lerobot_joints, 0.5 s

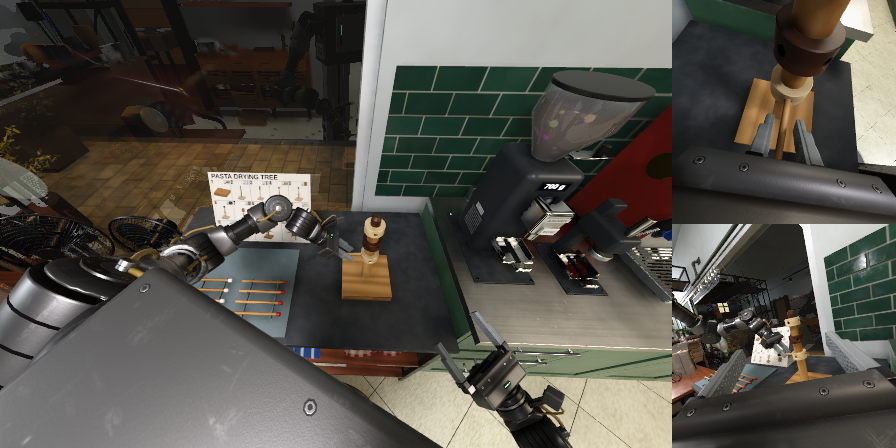R joints 22 55 -89 117 36 25 -144, 373 -130 1092, 48 84 24, 87 -50 0, 110. L joints 26 39 -30 98 -64 -15 -136, 519 200 973, 31 -63 -71, -90 -44 0, 28. Torso joints 917. Base. Camera 119 37 1610, 58 31 -75, 47 -88 0
{"right_j1.pos": 22.1, "right_j2.pos": 54.6, "right_j3.pos": -88.6, "right_j4.pos": 116.6, "right_j5.pos": 35.5, "right_j6.pos": 25.3, "right_j7.pos": -144.1, "right_grip.pos": 100, "left_j1.pos": 25.7, "left_j2.pos": 39.1, "left_j3.pos": -29.8, "left_j4.pos": 98.2, "left_j5.pos": -63.7, "left_j6.pos": -15.4, "left_j7.pos": -136.1, "left_grip.pos": 25, "t1.pos": 916.9, "forward.pos": 0.0, "left.pos": 0.0, "turn_left.pos": 0.0}

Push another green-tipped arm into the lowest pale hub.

{"right_j1.pos": 22.0, "right_j2.pos": 54.6, "right_j3.pos": -88.7, "right_j4.pos": 116.7, "right_j5.pos": 35.5, "right_j6.pos": 25.2, "right_j7.pos": -144.3, "right_grip.pos": 100, "left_j1.pos": 21.7, "left_j2.pos": 46.5, "left_j3.pos": -24.8, "left_j4.pos": 107.7, "left_j5.pos": -64.1, "left_j6.pos": -15.0, "left_j7.pos": -125.8, "left_grip.pos": 25, "t1.pos": 916.9, "forward.pos": 0.0, "left.pos": 0.2, "turn_left.pos": 0.0}
